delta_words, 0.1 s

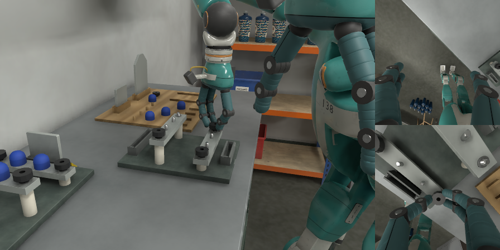R 70 264 695, 0 100 1, -52 -1 85, 18, tips 0 -18 145, 12 17 146, -12 18 147. L 121 104 280, 0 100 0, -42 0 91, 126, tips 0 75 145, 12 -74 147, -12 -74 147. Base. Camera 1180, 1 36 93, 100 -2 0

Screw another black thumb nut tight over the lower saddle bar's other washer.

R right 0 ccw 1 close 15t500510496i500493497m500491497 L right 0 B500500500
